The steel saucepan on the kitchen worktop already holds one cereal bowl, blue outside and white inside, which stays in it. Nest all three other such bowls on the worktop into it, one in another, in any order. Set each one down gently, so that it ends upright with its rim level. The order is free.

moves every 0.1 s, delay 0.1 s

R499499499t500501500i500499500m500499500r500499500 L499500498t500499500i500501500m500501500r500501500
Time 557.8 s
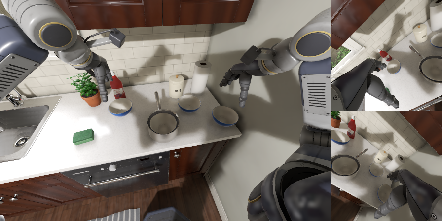C546 R558569337500600500480500598096t515488623i521606624m504606625r487607622l472604602e609578293 L449564338500600500520500402096t515512623i521394624m504394625r487393622l472396602e391547280

R499502502501499500500t500509501i500491501m500491500r500491500l500493504e502501497 L499503501501499500500t500491501i500509501m500509500r500509500l500507504
R499507506502498501500t500511501i500487501m500488500r500488500l500491505e506503490 L498508505502499501500t500489501i500513501m500512500r500512500l500509505
R498514512504496502500t500515501i500486501m500488500r500488500l501491504e508507484 L497515509504498502500t500485501i500514501m500512500r500512500l501509504
R497519518506494503500t500513500i500488500m500488500r500488500l501490504e506513483 L495522514506496502500t500487500i500512500m500512500r500512500l501510504
R496524523507493503500t500512500i500489500m500488500r500488500l500492503e500524487 L493527518507495502500t500488500i500511500m500512500r500512500l500508503
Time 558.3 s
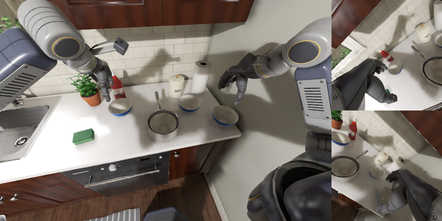C546 R557574342498600504475496597075t515502624i521591626m504593625r488593622l472595607e612579289 L448569342498600504523504403075t515498624i521409626m504407625r488406622l472405607e391548280

R496527527507492504500t500513500i500489500m500488500r500488500l500487502e494533491 L493531520507495503500t500487500i500511500m500512500r500512500l500513502
R495529529508492504500t500512500i500488500m500488500r500488500l500488500 L493533521508495503500t500488500i500512500m500512500r500512500l500512500
R496530529508492504500t500510500i500488500m500488500r500488500l500490499e484541494 L493534522509494503500t500490500i500512500m500512500r500512500l500510499
R496530527508492504500t500508500i500494500m500493500r500495500l500492499e481540494 L493534521509494503500t500492500i500506500m500507500r500506500l500508499
R496530527509492504500t500502500i500496500m500495500r500495500l500495500e482534492 L493534520509495504500t500498500i500504500m500505500r500505500l500505500
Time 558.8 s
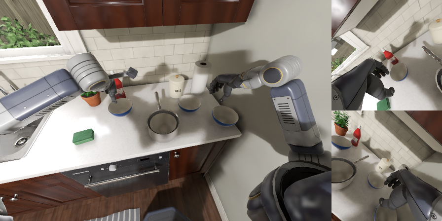C546 R555590358489598516462481590039t515519624i521572626m504574625r488574622l472577609e608596283 L444587354491598518532520407039t515481624i521428626m504426625r488426622l473423609e390557281

R496530527509492504500t500503500m500497500r500497500 L492534519508495504500t500497500m500503500r500503500
R496531526508491504500t500502499i500496499l500499500 L493534519508494503500t500498499i500504499l500501500
R496532526508491504500t501512497i500493498m500496499 L493535520509494503500t501488497i500507498m500504499e508519507
R496533526508492504500t500503500i500498500m500499500 L493535519509494503500t500497500i500502500m500501500e509519507
R496534525509492504500t500498501i500503501 L494536518508495503500t500502501i500497501e510521507
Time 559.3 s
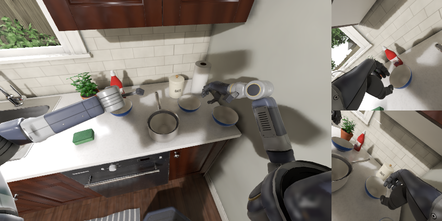C546 R553605372479594527451466580028t515525623i521567625m504570625r488571622l472573609e598612280 L441605365484594530539534415028t515475623i521433625m504430625r488429622l473427609e393568284

R497534523509492504500 L494537516508495503500e513522508
R498532519508492504500m500501500 L496534513508495503500m500499500e513521507
R499529514507493503500 L496530510507495503500e513520506
R499523508505495502500 L498524506506496502500e510516504
R499516503504497501500 L499517502504498501500
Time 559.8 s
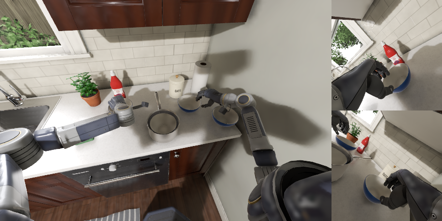C546 R551624385467587536443452566031t515524624i521570626m504570625r488571622l472573609e590619279 L438624375475588541545548425031t515476624i521430626m504430625r488429622l473427609e399579287

R499508500 L499509499502499501500
R499503499
hold
R500499499500500501500
hold
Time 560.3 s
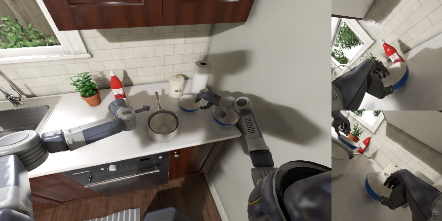C546 R551628386466586538442449563031t515524624i521570626m504570625r488571622l472573609e588621279 L438629375473586544545552427031t515476624i521430626m504430625r488429622l473427609e401582288

hold
R499499498
hold
L498498498
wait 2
R499501499t500501500i500498500m500499500r500499500l500499500
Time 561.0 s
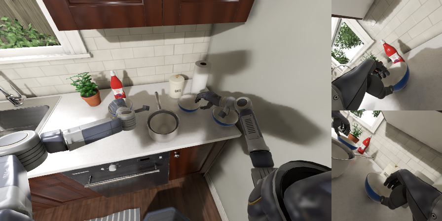C546 R551628386465586538442448563031t515524624i521570626m504570625r488571622l472573609e588621279 L437628375473586544545551427031t515476624i521430626m504430625r488429622l473427609e401582288

R499511500t500505500i500494500m500495500r500495500l500495500
R499522501r500495500
R499524501t500505500i500494500m500495500r500495500l500495500
R499519500t500504500i500494500m500495500r500495500l500495500
R499509499t500504500i500494500m500495500r500495500l500495500
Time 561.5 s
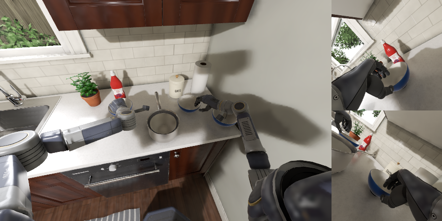C546 R551635387465586538442448563022t515528624i521565626m504566625r488566622l472568609e586623278 L437628375473586544545551427031t515476624i521430626m504430625r488429622l473427609e401582288

Rt500504500i500494500m500495500r500495500l500495500
Rt500504500i500493500m500495500r500500499l500495500
Rt500505500i500493500m500495500l500495500
R500500499t499500500i500494499m500495500l500495500
Rt500502500i500496499m500499500l501494500
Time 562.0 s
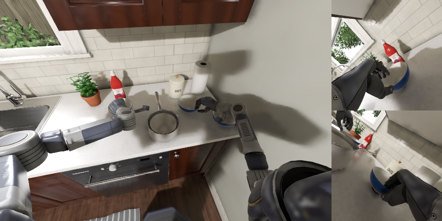C546 R551639387465586538442448563009t515533625i521556627m504558626r487564622l472560609e585624278 L437628375473586544546551427031t515476624i521430626m504430625r488429622l473427609e401582288

Rt501517494i499489496m500497498r500499500l500493500
Rt504533486i498483493m500494496r500497499
Rt505540478i498477488m501490494r500496499
R499499499t506533481i499477488l501498500
R499496499t506533481i501475488m501490495r500497499l501498500
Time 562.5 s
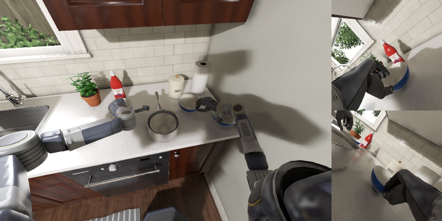C546 R551639387465586538442449563000t514540623i518554626m504556625r487561621l472552609e585624278 L437628375473586544545551427031t515476624i521430626m504430625r488429622l473427609e401582288

R499493499i499475488
R500489498
R500484498501499500500e507494503 L500499498
R500477498501498501500
R498469497502497501500
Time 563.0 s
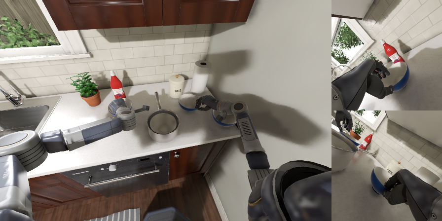C546 R550636387465586537442449563000t516541623i521554626m505556625r487561621l473550609e586622278 L437628375473586543546551427031t515476624i521430626m504430625r488429622l473427609e401582288

R495460493502496502500
R490455488502494503500t504532482i498473486r501498500
R483458481503494503500e508492503
R476464474503494502500
R471473468502493502500
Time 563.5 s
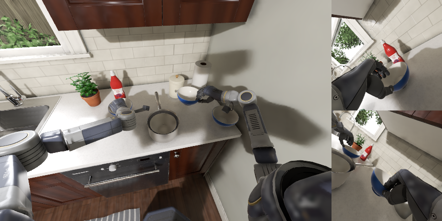C546 R546616382460584536438446556000t516542622i521554626m505555625r488560621l473550609e591618280 L437628375473586543545551427031t515476624i521430626m504430625r488429622l473427609e401582288

R467482464502493503500
R465489462502493503500
R465494462502493503500
R465499462502494503500e488514484
R467501464502494503500t503531482r500497499e487514483
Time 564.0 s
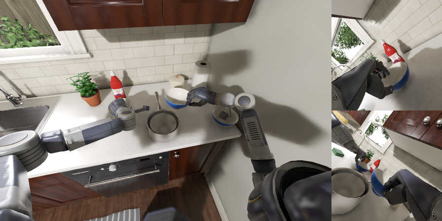C546 R528607363452581533433442547000t516541622i521554626m505555625r488559621l473550609e587623274 L437628375473586543545551427031t515476624i521430626m504430625r488429622l473427609e401582288

R471501468502494502500
R477502474501495502500
R483502481501497502500
R489501487501498501500
R494499492
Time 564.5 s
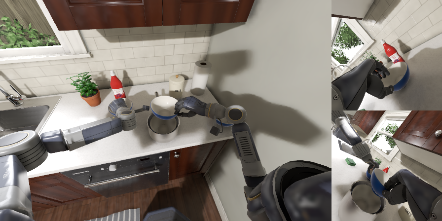C546 R514609348447579531431439539000t516541622i521554626m505555625r488559621l473550609e580630266 L437628375473586544546551427031t515476624i521430626m504430625r488429622l473427609e401582288

R498499496500499501500
hold
hold
R500498499501500501500
hold
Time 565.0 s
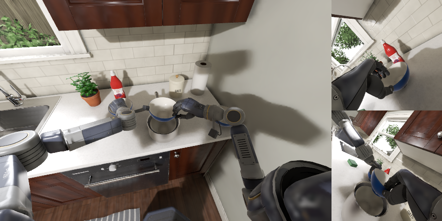C546 R512609347446579530431439539000t516541622i521554626m505555625r488559621l473550609e579631266 L437628375473586544546551427031t515476624i521430626m504430625r488429622l473427609e401582288

R499502498500500500500
R498509498500500497500t502531483
R497516497499500494500
R496521497498500492500
R496523498498500492500
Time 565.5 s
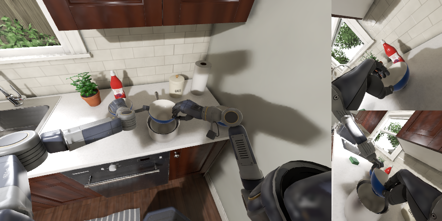C546 R512612347449581529429441539000t516541622i521554626m505555625r488559621l473550609e578631265 L437628375473586544546551427031t515476624i521430626m504430625r488429622l473427609e401582288

R498521498499500493500e501500499
R499518498499499496500e500500498
R500513499500500499500
R500509498
R500507498
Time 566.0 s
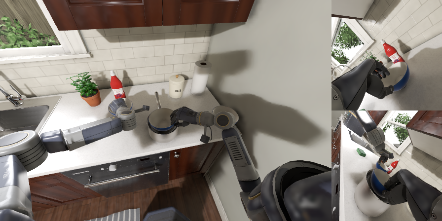C546 R511624346460588526422452540000t516541622i521554626m505555625r488559621l473550609e577632263 L437628375473586544546551427031t515476624i521430626m504430625r488429622l473427609e401582288

R500504499
hold
hold
R500499498
hold
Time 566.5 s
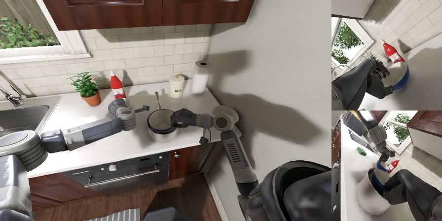C546 R511627346459588526422452541000t516542622i521554626m505554624r488559620l473550609e575633262 L437628375473586544546551427031t515476624i521430626m504430625r488429622l473427609e401582288

R500500498500500499500t500516493i499486494m500496498r500499500 L499506500t500495500i500506500m500505500r500505500l500505500
Rt500499500i500499500m500499500r500500501 L499518501
R500500499t500498500i500501500m500501500r500502500l500502500 L500524502t500495500i500506500m500505500r500505500l500505500
Rt500497500i500502500m500503500r500503500l500503500 L500522501t500495500i500506500m500505500r500505500l500505500e507509502
R500498499t500498500i500505500m500504500r500504499l500505500 L500515500i500506500m500505500r500505500l500505500
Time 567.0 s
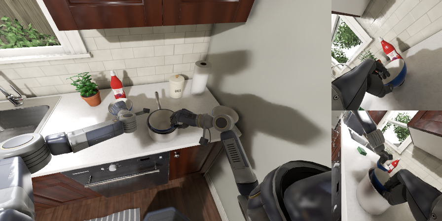C546 R511628346460588526422452541001t516539623i521555627m505555625r488559621l473550609e575633262 L437635376473586543546551427022t515472624i521436626m504435625r488434622l472432609e402586288

R500497498t500492501i500512500m500508500r500508500l499510500 Lt500496500i500506500m500505500r500505500l500505500
R500495498t499483501i500516500m500512500r500511501l500519500 Lt499496500i500507500m500505500r500501500l500505500
R500493499t499481501i500510499l500516500 Lt499495500i500507500m500505500l500505500
R500491499t499480502m499506501r500503501l500511500 Lt499500500i500507499m500505500l500505500
R501489498t500482501 Li500503499m500505500l500505500
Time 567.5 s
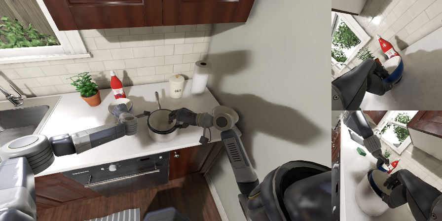C546 R510626346460588526422452541023t515531622i521570626m505568625r488571622l472569609e576632263 L437639377473586544545551427008t515467625i521445626m504442625r488437622l472440609e403587288

R501486498t500485501m499501500 Lt501491497i500506498m500502499r500502499l500508500
R501481499 Lt503474490i499513495m500504497r500504499
R507480500500502500500t500506501 Lt505461481i498520491m500507495r500505498
R518482500500507501500t500511501 Lt505464481i497522489m501509495l501502500
R530486501500513501500 L499498499i497523488m501510495r501506498
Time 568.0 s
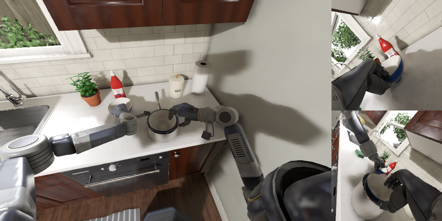C546 R511618346460588526422452541043t515512624i521570626m504570625r488571622l472573609e580630268 L437639377473586543545551427000t515461623i522447626m504445625r487439622l472448609e403587288

R540490502500516501500t500505500r499500500e500503482 L499496499r501505498l500501500
R547493502501517501500e498504480 L500492499l500501500
R548496502501518501500 L500487498
R548499503500518501500 L501480498501501500500
R548501503500518501500 L501473498502504500500
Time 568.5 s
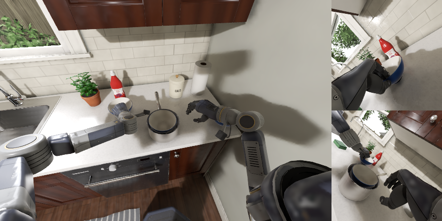C546 R534612348468587538439450562032t515523625i521570626m504570625r487571622l472573609e578632258 L437636376473586543546551427000t515460623i522448626m504445625r488439621l472450609e402586288

R548503503500518500500 L505466495503507501500e489482497
R547504503500518500500 L510459490503508501500e487477496
R547506503500518501500e484506494 L519458484502510501500e490480497
R547509503501518501500e481507497 L527463479503511501500e493484498
R546512503501518500500e480506499 L534471475503511501500e499488501
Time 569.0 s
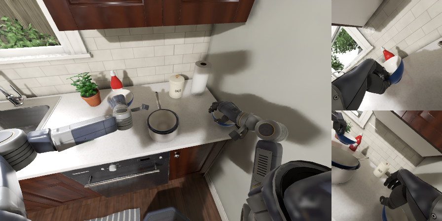C546 R558614351480586546462450577032t515523625i521570626m504570625r487571622l472573609e571635252 L441620374478585548538553424000t515460623i522448626m504445625r488439621l472450609e396577286

R546515503500518500500e483504499 L538479473503511501500e504493504
R540517503500517501500 L541486471503511501500e508497507
R533520502500515501500 L542490470503511501500e511500509
R522519501500512500500 L543493469503511501500e514501511
R511516499500508500500 L542496469503511500500e517502512
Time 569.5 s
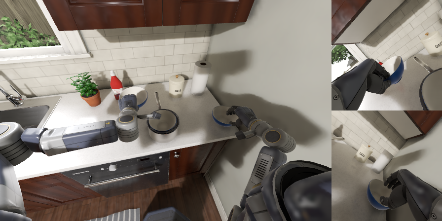C546 R584623353495586551492449585032t515523625i521570626m504570625r487571622l472573609e561638250 L463608359488582556518557420000t515460623i522448626m504445625r488439621l472450609e398573288

R503510499500505500500e484502500 L541497470503511500500e519503513
R500504499 L541499470503510501500e522506514
L537500473502509501500e522505513
L532500477502508500500e519502511
L524499482502507500500
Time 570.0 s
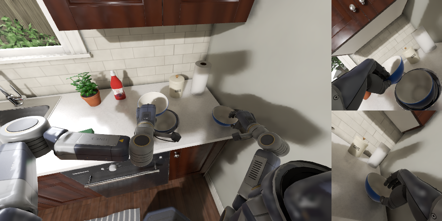C546 R588628354499586551500449586032t515523625i521570626m504570625r487571622l472573609e555638250 L485607344498580560503560420000t515460623i522448626m504445625r488439621l472450609e409575296

L517500486502505500500
L509500491
L503499496501501500500t506466481i497524488
hold
hold
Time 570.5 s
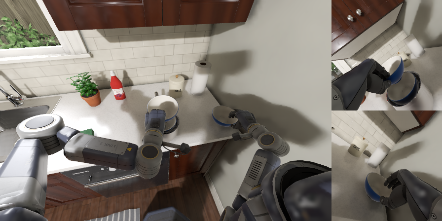C546 R587628354499586551500449586032t515523625i521570626m504570625r487571622l472573609e555638250 L495608337503579561496561421000t515460623i522448626m504445625r488439621l472450609e415576298

hold
hold
hold
R500498497
hold
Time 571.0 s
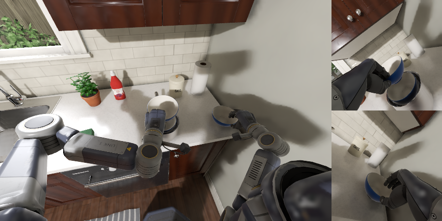C546 R587628354499586551499449586032t515523625i521570626m504570625r487571622l472573609e555638250 L495607338503579561495561421000t515460623i521448626m504445625r488439621l472450609e415576298

hold
hold
L499508500498500500500
L498518502494500500500
R499499499 L498524502492500500500e496507497
L498525502492500499500e497506497
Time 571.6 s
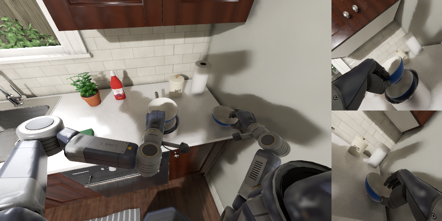C546 R588628353499586551500449586032t515523625i521570626m504570625r487571622l472573609e555638250 L495610338503581558495558419000t515460623i521448626m504445625r488439621l472450609e414578297

L499522500495500499500
L499516499
L499510498
L499506498t507466481
hold
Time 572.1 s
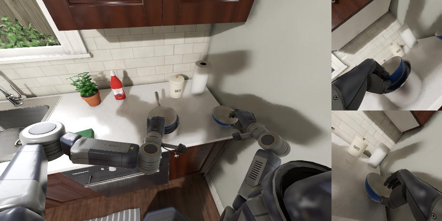C546 R587628353499586551500449586032t515523625i521570626m504570625r487571622l472573609e555638250 L494623339504587550496550413000t515460623i521448626m504445625r488439621l472450609e413582296

hold
hold
R500512500t500506500i500494500m500495500r500494500l500495500 L500499499500500500500t504481492i499513495m500505498r500502499
R500524502 L500500499t499500500i500501500m500501500r500501500
R499525501t500506500i500494500m500495500r500494500l500495500 Lt500502500i500499500m500499500r500498500l500498500
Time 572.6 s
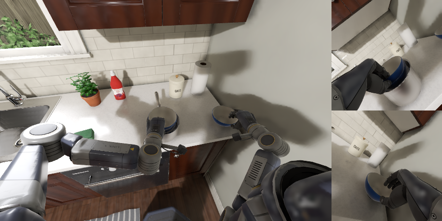C546 R588630354499586551499449586030t515524625i521569626m504569625r487570622l472572609e554638250 L494624339504587549496549413000t515460623i521447626m504445625r488438621l472450609e413582296

R499518500t500505500i500494500m500495500r500494500l500494500 L499499498t500503500i499497500m500497500r500497500l500497500
R500510499t500505500i500494500m500495500r500494500l500494500 L499498498t500503500i500494501m500496500r500495500l500495500
Rt500505500i500494500m500495500r500497500l501494500 L499497498t500507500i500488499m500492500r500492500l499490500
Rt500505500i500493500m500495500r501499499l501494500 L500494498t500517500i500478498m500486500r500485500l499481500
Rt500501499i500493499m500495500l500494500 L500492499t500522501i500477498m500483500r500479500l500475500
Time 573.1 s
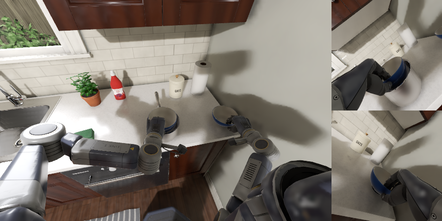C546 R588639354499586551499449586012t515533625i521559626m504561625r487562623l472562609e549639249 L494624339504587550496550413008t515465624i521443627m504440625r488433621l472444609e413582296

Ri500493499m500495500l500500499 L500489499i500482499m500484500r500486500e500492502
Ri500498499m500495500l500502500 L499486499r500494500l501488499e499490502
Rt501508498i500496498m500499499l500499500 L500483499r500502500e499490502
R499499499t503523492i499489495m501496497r500498499l500499500 L499479498r500504500
Rt505536484i499481492m501492495r500496499l501498499 L496475497l500499500
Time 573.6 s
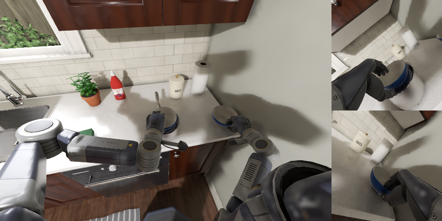C546 R588639354499586551499449586007t515533624i521554625m504555626r488562622l472560609e549639249 L494617339504587550496550413052t514487625i521419625m504420625r488415622l473418609e413578297

Rt505535481i498479490m501490495r500495498l501498499 L492472496
R500497499i500477489m500489495 L485468493e486481495
R500494499t506533482i501476489l499500500 L477465490
R499490499 L471466487i500501500
R499484498t505533481r500497499 L468469486
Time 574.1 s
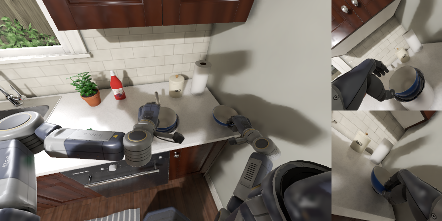C546 R588638354499586551499449586000t515540623i520553626m503555625r488560621l473557608e550639249 L488601336504587550496550413053t514487625i521419625m504420625r488419622l473417609e406570294

R498476498502496500500 L466471486e466485474
R498468498503492500500 L466473485e468485471
R495460498503488500500 L469477486e470491471
R489455497503486501500 L474481488e475496472
R479455497503484501500e540490511 L480485491e482496477
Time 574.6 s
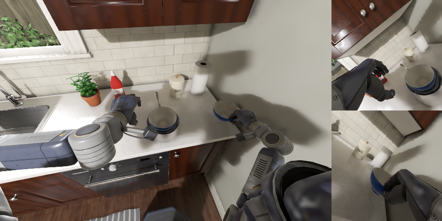C546 R586625354494585552490448585000t515540623i521553626m503555625r488560621l472558609e561638252 L470586329504587550496550413052t514487625i521420625m504420625r488419622l473417609e389564280

R471459496502483501500e535490511 L486490494
R463466495502483502500e524491511 L493495496
R457473495503484502500e514493510
R452481494503484501500e508497509 L499500499
R451486494503484501500e504498509
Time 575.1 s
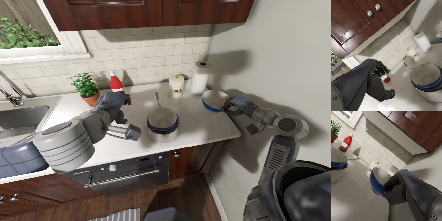C546 R568605353476583550466445576000t515540623i521553626m503555625r488560621l472558609e577633258 L464582327504587550496550413052t514487625i521420625m504420625r488419622l473417609e383562273

R450490494503483502500e501498509
R450493494503483502500
R449495494503484502500
R450497494502484502500
R450498494502484502500
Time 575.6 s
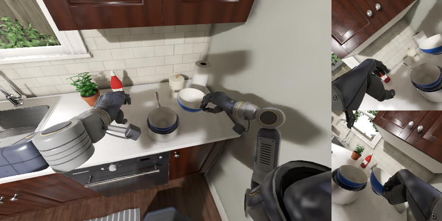C546 R540600350460581543446442560000t515540623i521553626m503555625r488560621l472558609e578632263 L464581327504587550496550413052t514487625i521420625m504420625r488419622l473417609e383562273

R453499495503485501500
R459499495503487501500e501497512
R467500496502489502500
R476499497501492502500t504533481i498476487m502489494l501499500
R483499497501495501500
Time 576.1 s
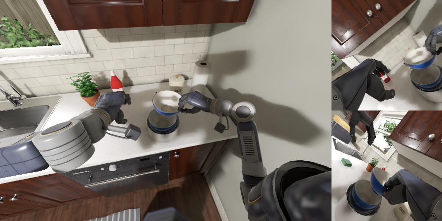C546 R518600348450580533433440543000t515540623i521553626m503555625r488560621l472558609e578630270 L464581327504587550496550413052t514487625i521420625m504420625r488419622l473417609e383562273

R492499498501497501500
hold
hold
hold
hold
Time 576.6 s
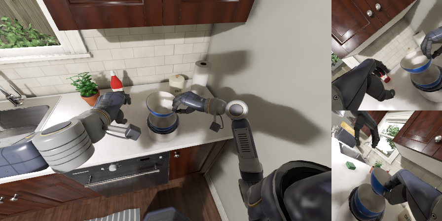C546 R511601347447579530431439538000t516540623i521553626m504555625r488560621l473557609e578629273 L464581327504587550496550413052t514487625i521420625m504420625r488419622l473417609e383562273

hold
L501500499
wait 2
L500499498
R500498498
R500504498500500500500
R500513499499500497500
